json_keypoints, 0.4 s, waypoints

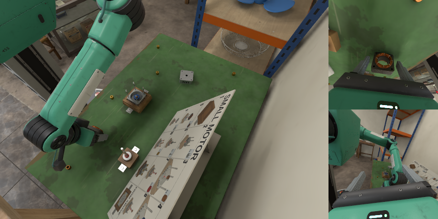R 323 -310 329, 14 99 -7, 90 -10 42, 110. L 452 -113 34, -8 40 -91, -98 -19 0, 80. Base. Camera 795 -177 617, -27 42 -87, 84 54 0
{"right": {"points": [305.9, -428.3, 337.2, 264.6, -303.2, 301.7, 381.9, -316.6, 356.2]}, "left": {"points": [460.9, -161.0, 143.2, 402.8, -122.2, 33.6, 500.9, -103.6, 33.7]}, "base": [0.0, 0.0, 0.000]}

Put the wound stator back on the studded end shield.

{"right": {"points": [305.8, -427.9, 337.4, 264.5, -302.8, 301.9, 381.8, -316.2, 356.3]}, "left": {"points": [464.1, -179.4, 132.1, 402.8, -121.8, 33.0, 501.0, -103.3, 33.4]}, "base": [-0.2, 0.0, 0.000]}
